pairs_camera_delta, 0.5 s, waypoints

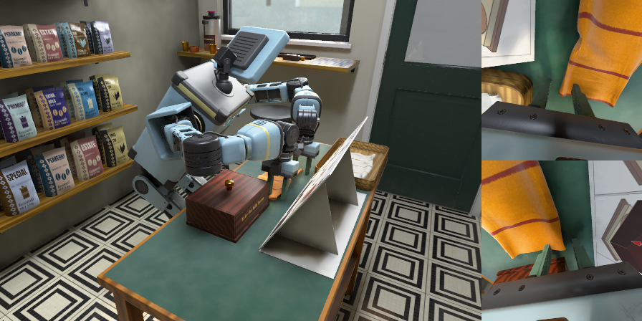R 120 111 1099, -9 95 30, 85 23 -47, 40. L 236 38 1274, -1 89 45, -85 -25 47, 40. Base. Camera 606, 1 -90 -44

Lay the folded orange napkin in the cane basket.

R: position x=+0 y=+3 z=+2 | L: position x=+0 y=+2 z=+1 | base forward=+0 left=+0 turn_left=+0.0
